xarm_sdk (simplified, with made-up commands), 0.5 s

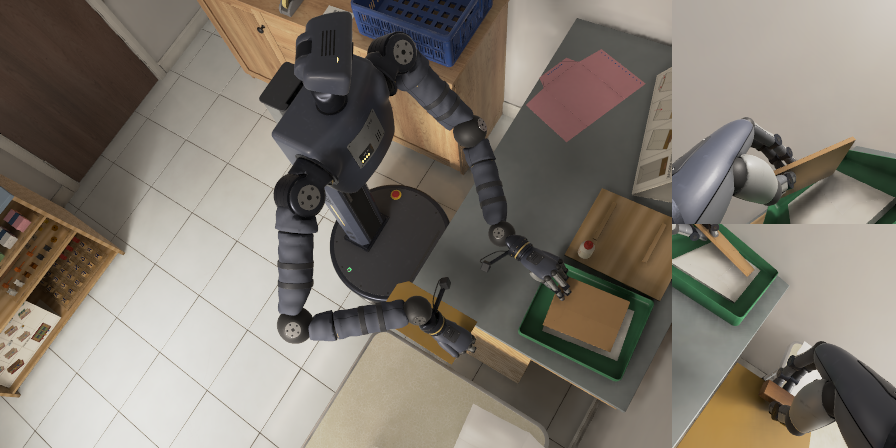R 534 -294 893, 0 0 -100, 100 -2 0, 15, tips 16 30 124, 24 60 125, 7 60 125, -10 43 56, -22 42 51. L 702 -52 908, 78 -21 -59, -58 14 -80, 1, tips 15 -39 123, 24 -54 125, 6 -55 125, -10 -43 56, -22 -41 51. Base. Camera 717 -478 2454, -40 18 -90, 81 53 -25
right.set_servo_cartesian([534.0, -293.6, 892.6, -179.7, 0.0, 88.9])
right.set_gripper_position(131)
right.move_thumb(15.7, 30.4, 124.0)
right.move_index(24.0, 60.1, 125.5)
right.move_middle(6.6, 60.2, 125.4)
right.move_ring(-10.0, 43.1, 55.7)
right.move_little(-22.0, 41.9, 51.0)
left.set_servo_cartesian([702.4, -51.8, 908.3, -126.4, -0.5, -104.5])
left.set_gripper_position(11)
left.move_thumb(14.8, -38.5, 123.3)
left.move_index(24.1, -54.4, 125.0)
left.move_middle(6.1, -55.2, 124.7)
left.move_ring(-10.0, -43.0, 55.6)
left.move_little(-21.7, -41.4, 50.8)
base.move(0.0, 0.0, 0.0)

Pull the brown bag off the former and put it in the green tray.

right.set_servo_cartesian([533.8, -293.5, 892.7, -179.7, 0.0, 88.9])
right.set_gripper_position(0)
right.move_thumb(18.1, 49.5, 117.9)
right.move_index(22.4, 50.9, 122.5)
right.move_middle(6.0, 52.2, 122.2)
right.move_ring(-10.1, 43.4, 55.5)
right.move_little(-21.3, 41.1, 50.9)
left.set_servo_cartesian([703.3, -51.4, 860.0, -139.1, -0.5, -104.5])
left.set_gripper_position(74)
left.move_thumb(14.9, -34.3, 123.3)
left.move_index(23.9, -58.5, 125.0)
left.move_middle(6.3, -59.5, 125.3)
left.move_ring(-10.1, -43.3, 55.4)
left.move_little(-21.3, -41.4, 50.8)
